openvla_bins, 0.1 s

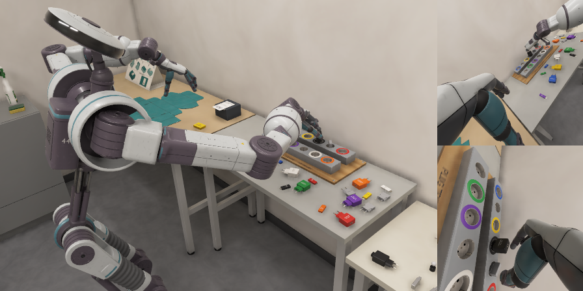R 471 -66 1801, 77 60 23, 12 -50 86, 38, tips 21 18 153, 21 98 155, 9 55 91. L -189 -270 1881, 9 86 50, -96 21 -19, 119, tips 22 14 152, 30 -130 154, 6 -130 154. Base. Camera 1008, -9 -86 -50

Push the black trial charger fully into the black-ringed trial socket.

129 131 130 128 128 127 80 128 128 128 128 128 128 128 128 128 128 128 128 128 128 128 255 128 128 128 128 128 128 128 128 128 128 128 128
